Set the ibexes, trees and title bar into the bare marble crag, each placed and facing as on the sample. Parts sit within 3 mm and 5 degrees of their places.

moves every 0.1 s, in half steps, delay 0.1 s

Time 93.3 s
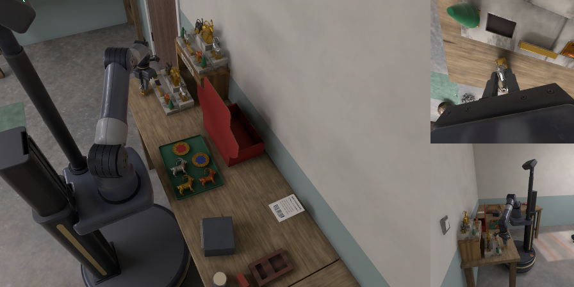C552 R413778556490599495581505441020e416679483

R510474511501556503500
R510478511500558504500
R513480509501560506500
R515480510502560504500
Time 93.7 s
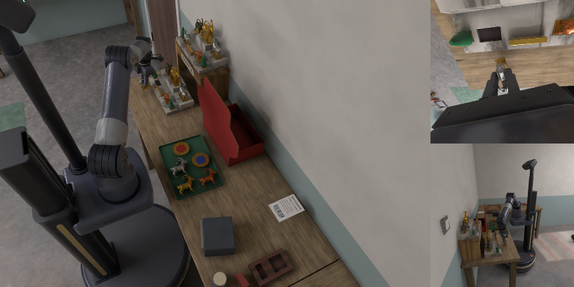C552 R416773559486599501549507413020e419677481

R515480510502560504500
R515482510501560503500
R517482511502560504500
R518482512503560502500
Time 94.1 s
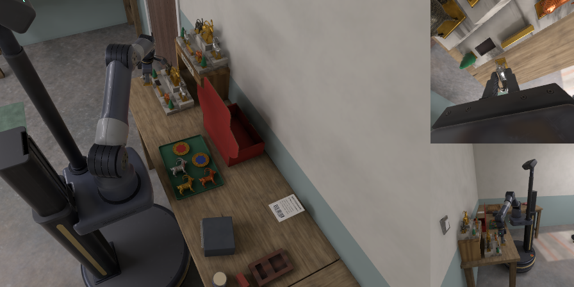C552 R419770561486599508505509401020e420674480

R518484512503560502500
R518486512503560502500
R520490513503560502500
R522494514504560500500
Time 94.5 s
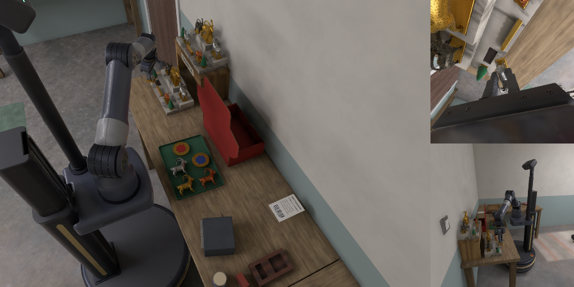C552 R423767564489598516467511406020e421672478

R521502516503562499500
R517506514503560499500
R516512513504558500500
R512518510504554500500
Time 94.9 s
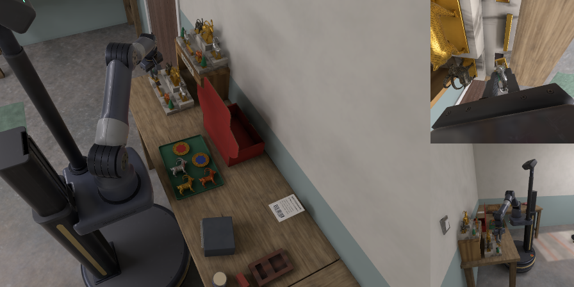C552 R427768568499598522425513435020e420673479

R508524505503540499500
R505526503503524499500
R503514499500512500500
R501504498500504500500
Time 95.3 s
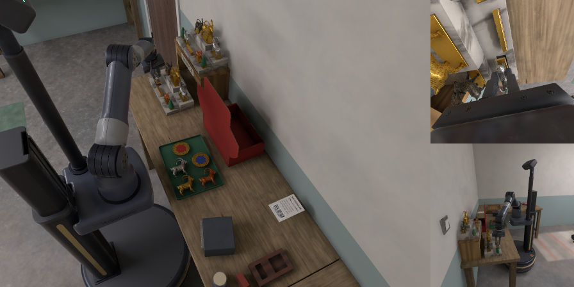C552 R429773570505597523411515456020e420676481

hold
hold
R500498500
R500498504501502498500
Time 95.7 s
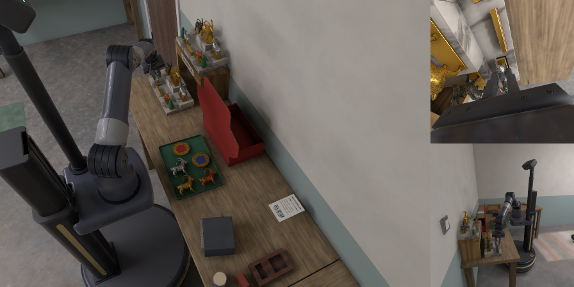C552 R429774570505597523410515458020e420676481

R498500503
R498500499
R501500498
R501500498
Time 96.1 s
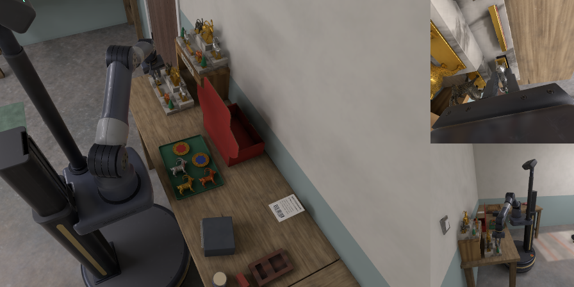C552 R429774571506597523410515459020e419677482

R499504497
R499506497
R498506496
R497502493499500502500
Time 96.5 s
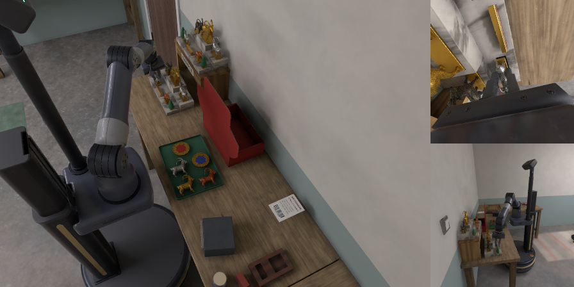C552 R429776571506597523410515459020e419678482

R499500494496500509500
R504500498493498515500
R504504500488498511500
R502504501485500505500
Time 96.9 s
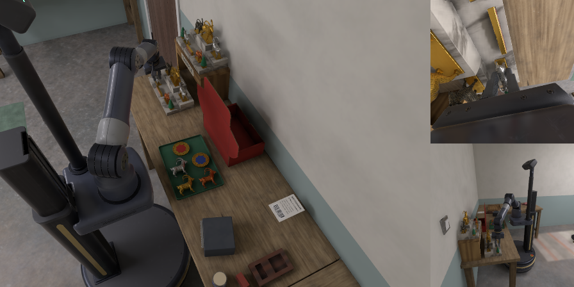C552 R429777570498598518410506458020e422682484

R499506502487500499500
R499504502489500495500
hold
hold
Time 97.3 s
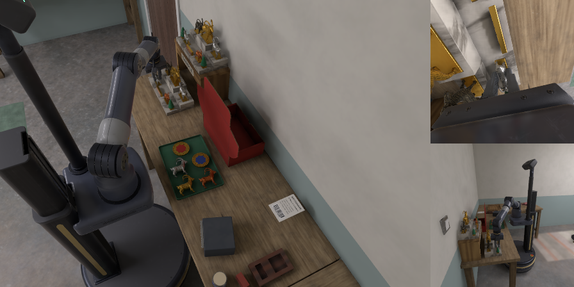C552 R429778571500600509410504457020e422688486

hold
R501500498500500500515
hold
hold
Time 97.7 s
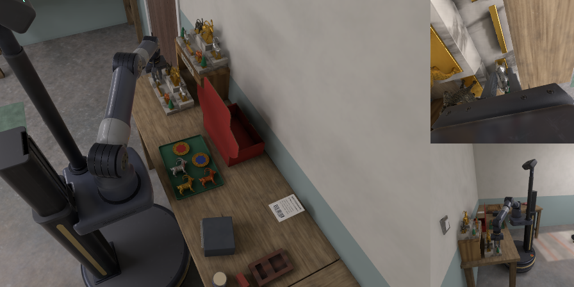C552 R430778571500600509410504457034e422689487

hold
R499486497
R498466496
R495444497
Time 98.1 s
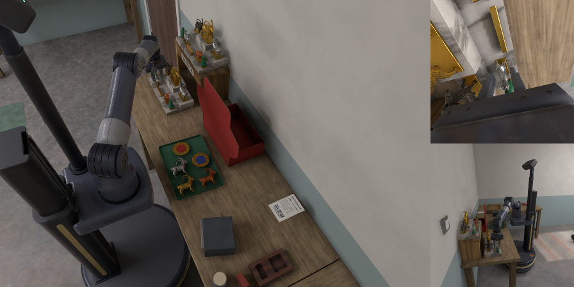C552 R430777571500600509410504457035e421688486

R493428496
R480426490500500500510
R456436479
R435452468
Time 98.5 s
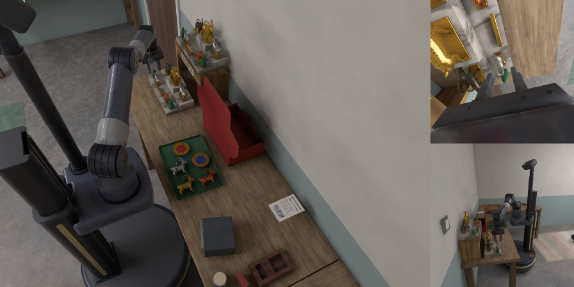C552 R424761569500600510410504458045e419678482

R425464461
R434474462
R452480471
R472486484
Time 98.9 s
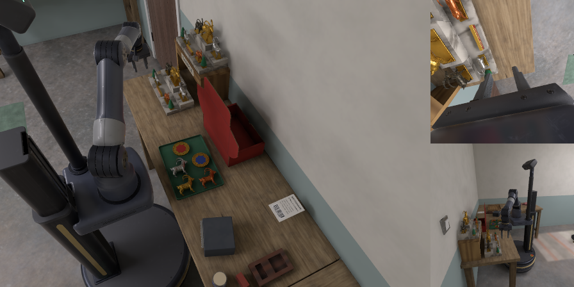C552 R411755562500600510410504457045e412668476

R488494492
hold
hold
hold
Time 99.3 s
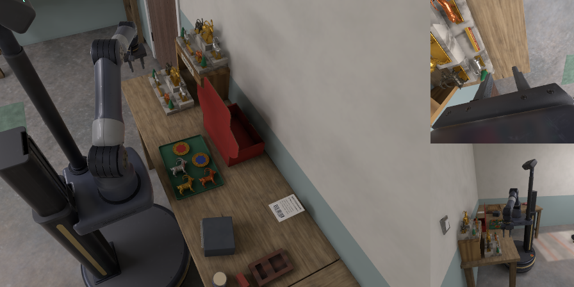C552 R409754561500600509410504457045e411667475

hold
hold
hold
hold
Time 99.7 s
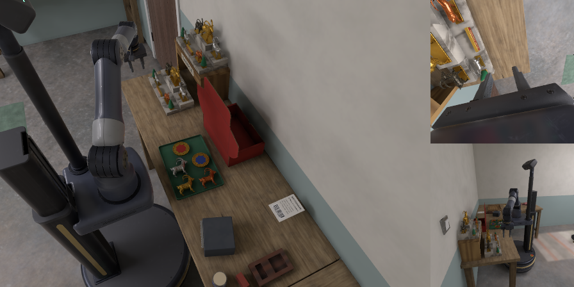C552 R409754561500600509410504457045e411667475

hold
hold
hold
hold
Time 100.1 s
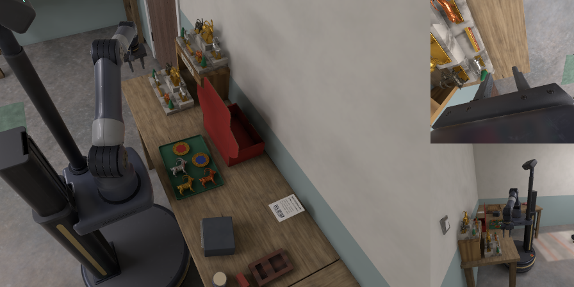C552 R409754561500600509410504457045e411667475

done
